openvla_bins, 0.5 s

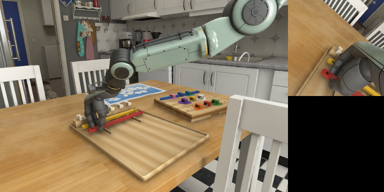R -165 103 691, -2 95 31, -70 -23 67, 12, tips 20 40 149, 31 71 150, 8 71 150, -13 48 79. Camera 321, -2 -96 -28

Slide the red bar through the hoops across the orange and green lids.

129 103 120 128 128 128 0 129 136 125 127 123 126 128 122 125 128 128 124
